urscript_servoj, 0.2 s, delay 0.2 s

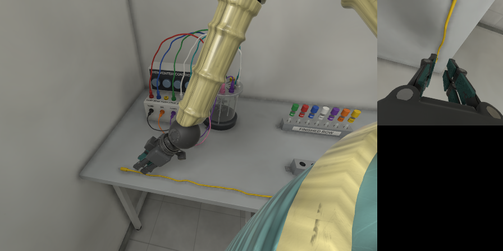R joints 127 -5 34 126 -6 27 142, 558 179 84, 31 57 -76, -88 47 0, 26. Torso joints 662. Base. Camera 134 133 602, 73 -20 -66, -27 -96 -1
servoj([2.2158, -0.0865, 0.5911, 2.2037, -0.0965, 0.4722, 2.4859])
rq_move(195)
set_torso([0.662])
set_base([0.000, 0.000, 0.0000])

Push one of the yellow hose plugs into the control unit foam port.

servoj([2.1225, -0.0348, 0.6123, 2.1725, -0.1759, 0.5610, 2.4599])
rq_move(186)
